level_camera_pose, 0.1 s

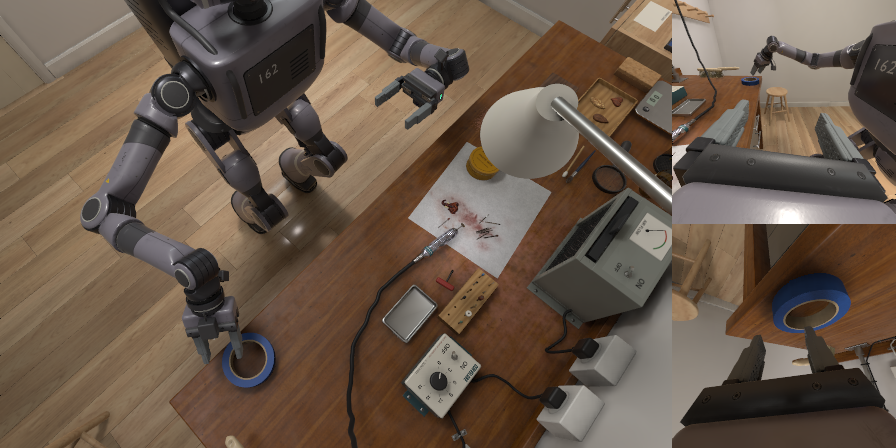R -226 847 73, 10 77 -63, 99 0 16, 56. L 148 754 622, -76 7 -64, -63 14 76, 94. Camera 913, 1 92 39, 100 -1 0
R443712268510577437599500516056 L537688405424507436437514576094

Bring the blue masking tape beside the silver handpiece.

R443717266510577437599500516056
